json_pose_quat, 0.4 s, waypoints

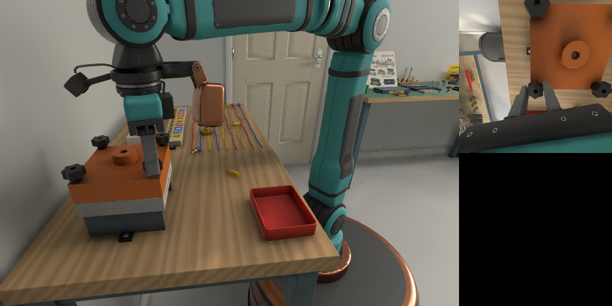R 461 386 147, 1 0 -100, 49 -87 0, 29. Camera 273 731 349, 14 -88 -45, -99 -15 -1
{"arm": {"position": [0.461, 0.386, 0.147], "rotation": [0.001, 0.967, 0.253, 0.003], "gripper": 0.029}}

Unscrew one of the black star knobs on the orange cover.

{"arm": {"position": [0.460, 0.386, 0.147], "rotation": [0.000, 0.995, -0.096, 0.001], "gripper": 0.040}}
